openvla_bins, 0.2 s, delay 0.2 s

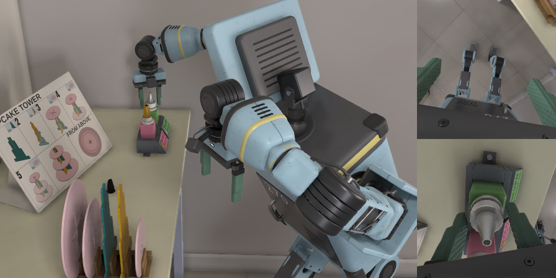R -208 -132 2119, 0 86 50, 95 -15 25, 50. L 27 96 1309, -1 86 51, -54 -43 72, 110. Base. Camera 1096, 0 -86 -51

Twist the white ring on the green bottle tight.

128 128 128 127 58 88 115 128 128 128 128 128 128 255 128 128 128
